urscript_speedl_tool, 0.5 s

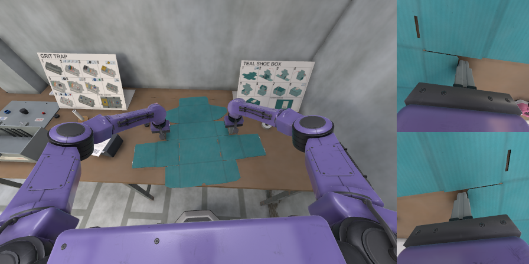R 195 724 492, 4 100 1, -99 4 -10, 0. L -203 724 453, -4 100 0, -99 -4 -10, 0. Base. Head -3 56. Camera 1536, 0 83 56, 100 0 0

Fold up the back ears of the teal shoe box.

speedl(in_tool([0.001, 0.005, 0.000, 0.00, 0.00, 0.00]), a=5) # right
rq_move(255) # right
speedl(in_tool([-0.001, -0.006, -0.001, 0.01, 0.00, 0.00]), a=5) # left
rq_move(255) # left
set_base([0.000, 0.000, 0.000])
set_head([0.00, 0.00])
